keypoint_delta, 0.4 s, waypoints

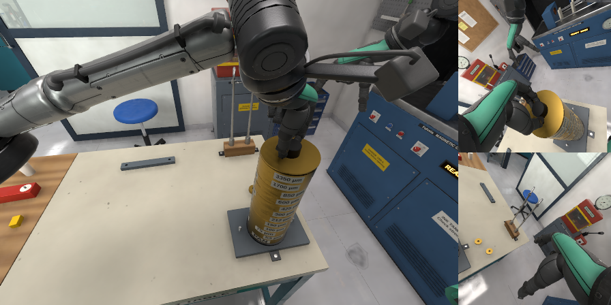R 275 213 439, 1 100 -1, -64 1 77, 96, tips 15 -12 123, 24 105 124, 6 106 125, -10 40 66, -21 39 60. L 110 213 258, 5 100 3, -57 6 -82, 25, tips 15 -23 124, 23 -65 125, 7 -60 125, -10 -43 56, -22 -42 51. Base. Camera 1321, 1 68 74, 100 -2 0

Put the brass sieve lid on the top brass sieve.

R501500500499499499499499500t500500500i500500500m499500500r500500500l500499502 L504501503494500493499502500t500502500i500499500m500499500r500500500l500500500 B500500501
